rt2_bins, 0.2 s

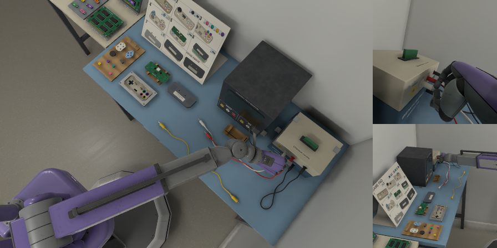R 722 -453 84, 47 -36 -81, 4 -91 42, 0, tips 13 40 103, 20 52 101, 7 33 75, -8 29 69, -17 31 60. Base. Camera 371 -277 1056, 22 21 -95, 64 -77 -2

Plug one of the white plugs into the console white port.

0 130 128 129 128 128 128 255 128 127 128 128 128 128 128 128 129 128 128 129 128 128 129 128 128 128
